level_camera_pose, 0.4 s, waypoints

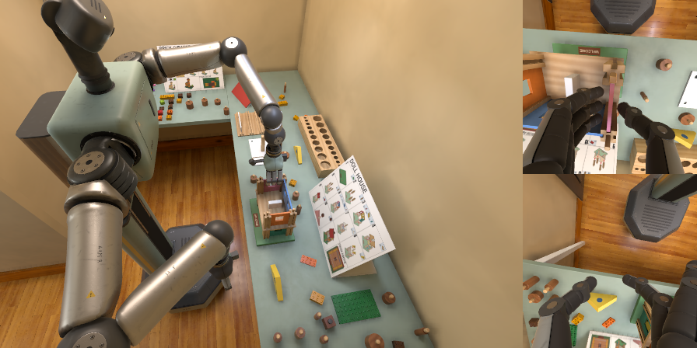R -108 846 258, -1 100 0, -41 -1 91, 37, tips 0 -29 145, 23 102 129, 0 26 147, -23 101 131. L 62 826 646, 1 100 -6, -16 7 99, 21, tips 0 20 145, 23 -18 147, 0 -18 147, -23 -18 147. Base. Camera 1035, 2 78 63, 100 -2 0
R473711315499600500459499591037t500500500i500500500m500500500r500500500 L515707412501600494484507599021t500500500i500500500m500500500r500500500 B500500500

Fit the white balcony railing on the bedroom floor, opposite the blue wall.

R473711315499600500459500591037r500502497 L510700430500600495469505595021t500501500i500501500
